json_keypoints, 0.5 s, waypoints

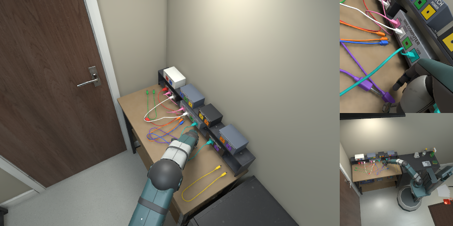R 480 -567 28, -3 -2 -100, 62 -79 0, 17, tips 15 24 124, 15 69 125, 7 44 74. Base. Camera 61 -142 977, 54 -35 -76, -52 -85 3
{"arm": {"points": [483.8, -565.1, 147.8, 469.1, -552.7, 27.9, 491.9, -582.0, 27.9], "thumb": [15.4, 24.3, 124.0], "index": [15.3, 69.3, 124.9], "middle": [6.7, 43.5, 73.6]}, "base": [0.0, 0.0, 0.000]}

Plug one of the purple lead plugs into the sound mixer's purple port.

{"arm": {"points": [484.1, -564.9, 135.7, 470.3, -554.1, 15.8, 491.1, -580.8, 15.8], "thumb": [15.4, 28.3, 124.0], "index": [15.3, 66.3, 124.9], "middle": [6.6, 44.0, 73.7]}, "base": [0.0, 0.0, -0.001]}
